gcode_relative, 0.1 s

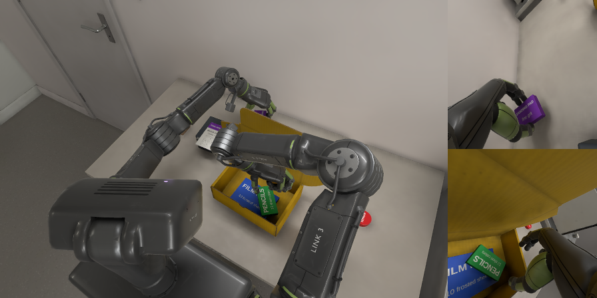R 386 -36 133, -17 -16 -97, 61 -79 2, 63, tips 15 8 124, 24 86 126, 6 85 125, -10 40 66, -22 39 59. L 680 152 66, 16 5 -99, -40 91 -2, 43, tips 15 -17 124, 24 -74 125, 7 -74 125, -10 -42 56, -22 -42 51. Base. Camera 9 -192 874, 47 38 -80, 53 -84 -9

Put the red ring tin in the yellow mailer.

T1 G91 G1 X1.1 Y-19.8 Z-2.0 A0.7 B-1.5 C0.0 S64.5
T2 G91 G1 X-11.8 Y3.3 Z13.6 A0.0 B-0.2 C-0.5 S28.4
